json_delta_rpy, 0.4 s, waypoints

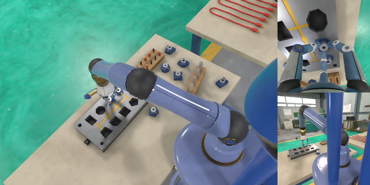R 610 88 906, 3 0 -100, 73 -69 2, 23, tips 0 -19 145, 17 10 146, -17 10 146. Base. Camera -5 428 1965, 41 -36 -84, -76 -64 -10

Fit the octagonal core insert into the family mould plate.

{"arm": {"position": {"x": -4.1, "y": -16.2, "z": 25.3}, "grip": 0.38, "thumb": {"thumb_x": 0.0, "thumb_y": -18.3, "thumb_z": 1.4}, "index": {"index_x": 14.7, "index_y": 8.4, "index_z": 0.4}, "middle": {"middle_x": -15.6, "middle_y": 8.4, "middle_z": 0.4}}}
